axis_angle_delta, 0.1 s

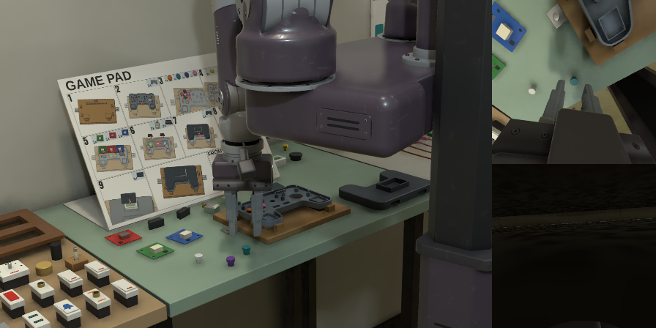R 553 -389 49, 26 -2 -97, -10 -100 0, 32. L 234 71 50, 0 0 -100, -85 -53 0, 30. Base. Camera -493 962 546, 60 -74 -32, -78 -62 -4

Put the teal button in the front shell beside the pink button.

right position: 0.0 0.0 0.0
left position: -0.1 -0.1 -1.0; rotation: 0.67 0.13 0.73 0.1
base: 0.0 0.0 0.0
